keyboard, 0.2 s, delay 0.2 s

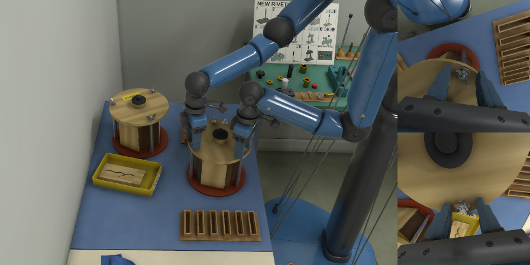R 32 962 1100, 0 100 0, 31 0 -95, 46. L 191 963 1063, 0 100 0, -44 0 -90, 46. Base. Camera 1149, 3 64 76, 100 -5 0

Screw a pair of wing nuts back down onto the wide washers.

R> r1 q24 L> f1 q24
